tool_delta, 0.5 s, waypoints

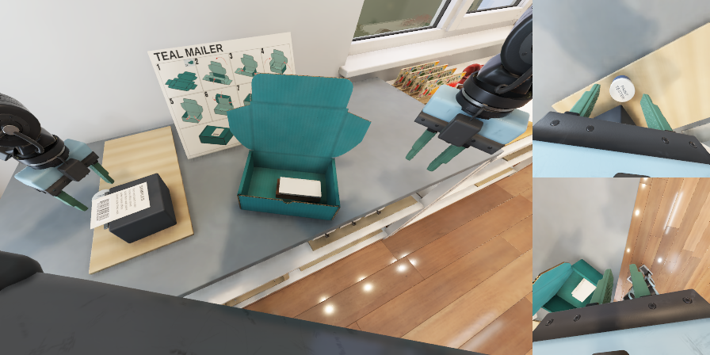R 306 269 260, 1 100 8, 74 5 -67, 30. L -421 390 263, 0 100 1, 29 -1 96, 72. Base. Head 9 52. Camera 452, 0 78 62, 100 0 0

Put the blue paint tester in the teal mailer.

R499500500 L501498535500500500500 B500500500
